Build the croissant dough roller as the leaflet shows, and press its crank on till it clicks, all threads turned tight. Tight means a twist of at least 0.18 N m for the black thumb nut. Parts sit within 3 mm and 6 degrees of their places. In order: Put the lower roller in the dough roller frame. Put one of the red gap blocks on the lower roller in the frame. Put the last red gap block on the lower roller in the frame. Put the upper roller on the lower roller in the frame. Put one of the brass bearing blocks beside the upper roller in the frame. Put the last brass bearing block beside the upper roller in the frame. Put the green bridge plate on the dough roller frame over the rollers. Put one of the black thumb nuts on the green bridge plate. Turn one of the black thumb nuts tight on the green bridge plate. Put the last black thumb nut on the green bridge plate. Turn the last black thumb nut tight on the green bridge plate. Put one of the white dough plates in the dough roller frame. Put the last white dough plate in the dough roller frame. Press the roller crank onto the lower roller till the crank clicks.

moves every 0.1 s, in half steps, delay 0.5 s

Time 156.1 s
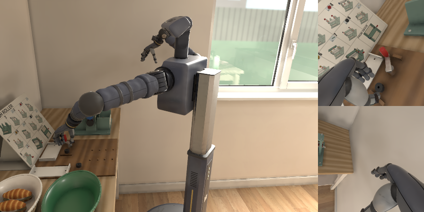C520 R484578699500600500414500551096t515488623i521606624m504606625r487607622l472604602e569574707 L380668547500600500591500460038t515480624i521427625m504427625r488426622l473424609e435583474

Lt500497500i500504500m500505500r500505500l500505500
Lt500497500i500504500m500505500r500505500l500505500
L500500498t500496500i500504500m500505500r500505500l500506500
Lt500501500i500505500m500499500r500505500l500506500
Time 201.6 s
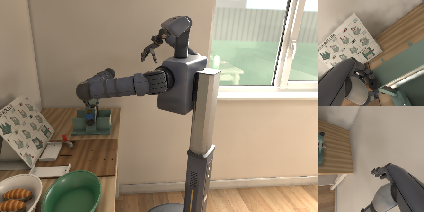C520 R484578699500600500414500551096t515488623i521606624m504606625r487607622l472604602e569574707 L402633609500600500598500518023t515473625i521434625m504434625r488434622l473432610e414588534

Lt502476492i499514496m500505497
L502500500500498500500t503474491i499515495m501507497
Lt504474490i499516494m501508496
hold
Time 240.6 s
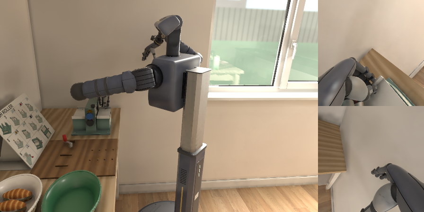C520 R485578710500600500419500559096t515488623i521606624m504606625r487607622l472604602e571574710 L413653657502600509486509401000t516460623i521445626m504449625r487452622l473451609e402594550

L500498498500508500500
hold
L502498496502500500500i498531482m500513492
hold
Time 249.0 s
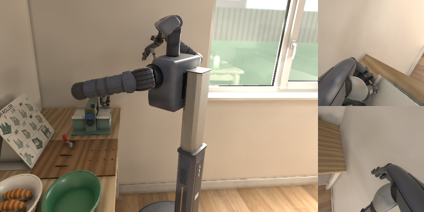C520 R485578710500600500419500558096t515488623i521606624m504606625r487607622l472604602e571574710 L413652657504600509467510406000t516460623i520444626m503451625r488456620l473451609e402592552

Lt498461476m503512492
L498500498498500502500m502511493
L498504500494500501500m499509495r501502499
L498510502492500501500m500510494
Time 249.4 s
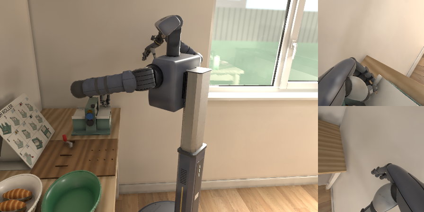C520 R485578710500600500419500558096t515488623i521606624m504606625r487607622l472604602e571574710 L413650656504599509467510406000t516461623i520444626m502451624r488456620l473451609e402591552

L498514502494500499500
L500514502
L498510500500498500500m503511493
L496504498504494502500
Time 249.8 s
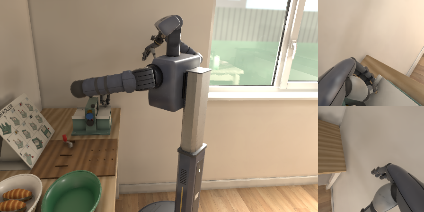C520 R485578710500600500419500558096t515488623i521606624m504606625r487607622l472604602e571574710 L413650657503600508468508406000t516461623i521444626m504451624r488456620l473451609e402591553

L499500496504492501500
L501500496502494500500t497461476m501510494
L502500496500500500500
L504500497502506500500
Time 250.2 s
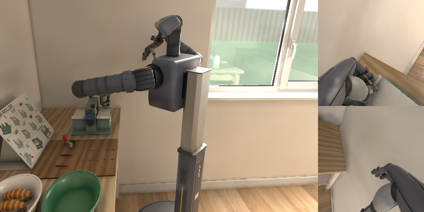C520 R485578710500600500419500558096t515488623i521606624m504606625r487607622l472604602e571574710 L413653657504600505469506405000t516461623i521445626m503451624r489457620l473451609e402592554

L504500499502510500500
L502500498500510500500
L502500500500510500500
L502500500502510500500m500510495
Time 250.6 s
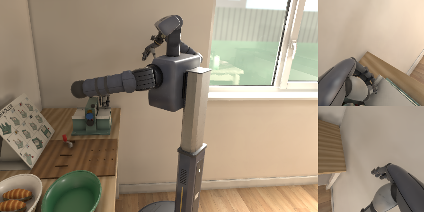C520 R485578710500600500419500558096t515488623i521606624m504606625r487607622l472604602e571574710 L413653657503600507473508404000t516460623i521445626m505450624r489456620l473451609e402592553

L500498500502510500500
L498500498502508500500
L500500498m503511493
hold
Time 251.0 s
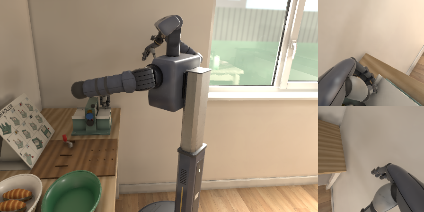C520 R485578710500600500419500558096t515488623i521606624m504606625r487607622l472604602e571574710 L413653657503600508467508406000t516460623i521444626m505451624r489456620l473451609e402593553

L501498496500500500500
Lm501509495
hold
hold
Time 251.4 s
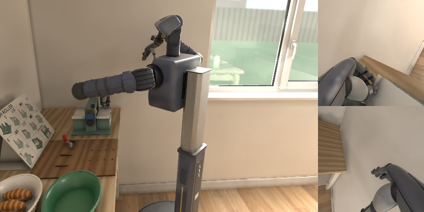C520 R485578710500600500419500558096t515488623i521606624m504606625r487607622l472604602e571574710 L413653657504600509463510408000t516460623i520444626m502452624r489457619l473451609e403594553

L500500500496496499500
L500500502490490499500
L496498499494488499500m500508495
L494500497500486502500
L495500495502486502500e495486489
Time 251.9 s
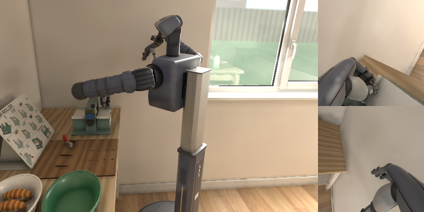C520 R485578710500600500419500559096t515488623i521606624m504606625r487607622l472604602e571574710 L413653657503600509463510407000t516460623i520444626m505451625r489457619l473451609e403594553

L499500496502490500500m502511493r500503498
L502500496502500500500
L504500497502510500500
L506500499502514500500t498461477m501511494r501504498
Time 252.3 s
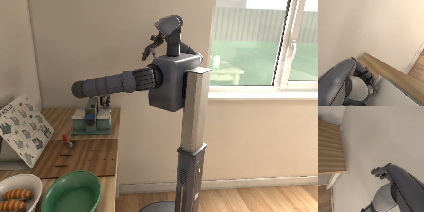C520 R485578710500600500419500558096t515488623i521606624m504606625r487607622l472604602e571574710 L413653657504600506470506405000t516460623i521445626m504451625r489456620l473451609e402592554

L506500501502516500500
L504498501500516500500m501509495
L502498502500516498500t497461476m499507496r501502499
L500500500502516498500
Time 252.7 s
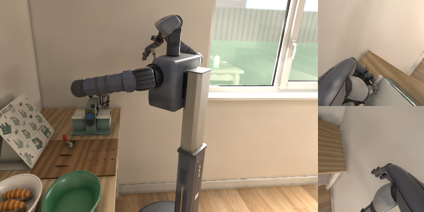C520 R485578710500600500419500558096t515488623i521606624m504606625r487607622l472604602e571574710 L413653657502600508475508404000t516460623i521445626m504450625r488455620l473451609e402591553

L500498498502516500500
L501498496502508500500m501509495
L502500496502500500500
L502500496500498500500
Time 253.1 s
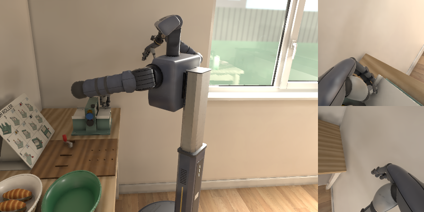C520 R485578710500600500419500558096t515488623i521606624m504606625r487607622l472604602e571574710 L413653657503600508465508407000t517461623i521444626m506451625r488457619l473451609e403593554

Lm500507496
hold
hold
L502492496
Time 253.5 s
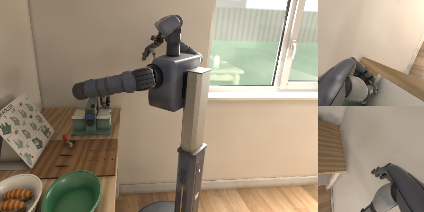C520 R485578710500600500419500558096t515488623i521606624m504606625r487607622l472604602e571574710 L413653657504599510459510409000t517460623i520444626m504451624r489458619l473451609e403594553

L502484496m501508495
L502482498
L502482498
Lm502509495e496484499
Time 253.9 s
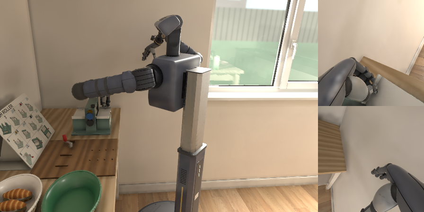C520 R485578710500600500419500558096t515488623i521606624m504606625r487607622l472604602e571574710 L413653657504599509460510409000t517460623i520444626m504451624r489458619l473451609e403594553

L498496500
hold
hold
L500506502494500499500
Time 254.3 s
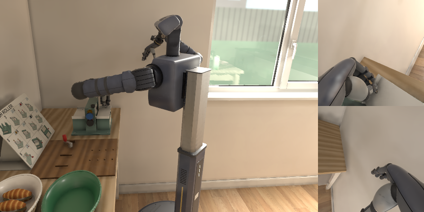C520 R485578710500600500419500558096t515488623i521606624m504606625r487607622l472604602e571574710 L413651657504599509460510409000t517460623i520444626m503452624r489458619l473451609e402593553

L499512504490500499500
L500516502
L498516500
L496512498
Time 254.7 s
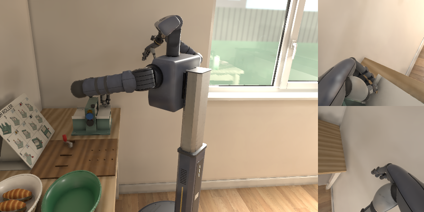C520 R485578710500600500419500558096t515488623i521606624m504606625r487607622l472604602e571574710 L413650657504599509460510409000t517460623i520444626m502452624r489458619l473451609e402591553

L496510498502500500500
L498500498504498501500
L502500496
Lm503510494r501504498
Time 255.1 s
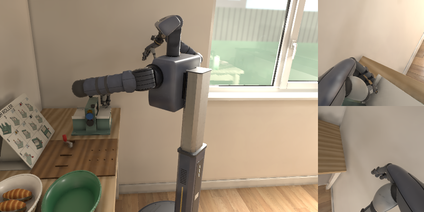C520 R485578710500600500419500558096t515488623i521606624m504606625r487607622l472604602e571574710 L414652657505600506460507408000t517460623i520444626m502452624r489458619l473451609e403592556

L502500498502502500500
hold
L502500500502502500500
L502500500502504500500m502509495
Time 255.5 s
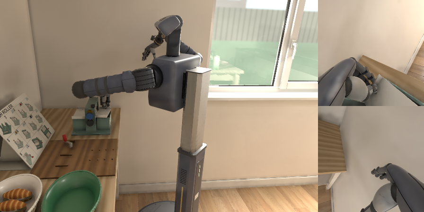C520 R485578710500600500419500558096t515488623i521606624m504606625r487607622l472604602e571574710 L413653657505600507461508408000t516460623i520444626m502451624r488456620l473451609e403592555

hold
L500500502502504500500
L500500500
L500500498502500500500
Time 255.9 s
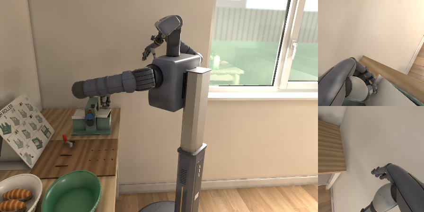C520 R485578710500600500419500558096t515488623i521606624m504606625r487607622l472604602e571574710 L413653657504600507461509408000t516460623i521444626m503451625r489456620l473451609e402593554

L500498498502496500500
Lm501508496r501505497
hold
hold
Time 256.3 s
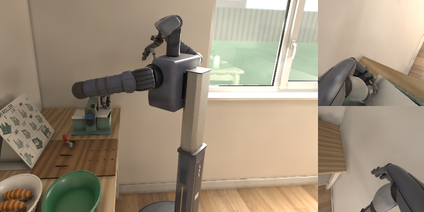C520 R485578710500600500419500558096t515488623i521606624m504606625r487607622l472604602e571574710 L413653657504600508459509409000t516460623i521444626m504451625r489456620l473451609e403593554

hold
L500500498500498500500
L500498498502496500500
L500498500502496500500
